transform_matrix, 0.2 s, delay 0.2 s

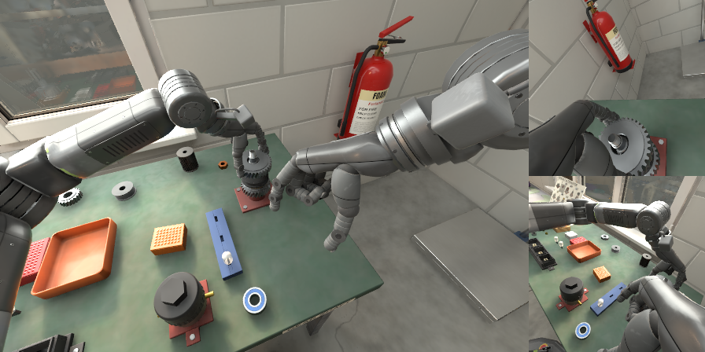R 362 4 233, -35 23 -91, 54 84 0, 50, tips 15 2 124, 15 91 125, 6 43 74, -10 40 66, -21 39 60. L 585 127 134, -5 -12 -99, -92 39 0, 85, tips 15 3 125, 24 -98 127, 6 -96 125, -10 -43 56, -22 -42 51. Base. Head 10 32. Camera 198 16 478, 69 15 -71, 17 -98 -4
right matrix: -0.763 0.540 -0.354 0.362 0.490 0.842 0.227 0.004 0.421 0.000 -0.907 0.233; gripper: 0.050; thumb: 0.015 0.002 0.124; index: 0.015 0.091 0.125; middle: 0.006 0.043 0.074; ring: -0.010 0.040 0.066; little: -0.021 0.039 0.060
left matrix: -0.382 -0.923 -0.052 0.585 -0.915 0.385 -0.123 0.127 0.133 0.001 -0.991 0.134; gripper: 0.085; thumb: 0.015 0.003 0.125; index: 0.024 -0.098 0.127; middle: 0.006 -0.096 0.125; ring: -0.010 -0.043 0.056; little: -0.022 -0.042 0.051
base: 0.000 0.000 0.000
head: 0.175 0.558

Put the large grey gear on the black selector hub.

right matrix: -0.764 0.540 -0.354 0.362 0.490 0.842 0.227 0.004 0.421 0.000 -0.907 0.233; gripper: 0.051; thumb: 0.015 0.001 0.124; index: 0.015 0.092 0.125; middle: 0.006 0.043 0.073
left matrix: -0.382 -0.923 -0.052 0.585 -0.915 0.385 -0.123 0.127 0.134 0.001 -0.991 0.115; gripper: 0.070; thumb: 0.017 -0.039 0.122; index: 0.022 -0.083 0.129; middle: 0.006 -0.076 0.123; ring: -0.010 -0.042 0.056
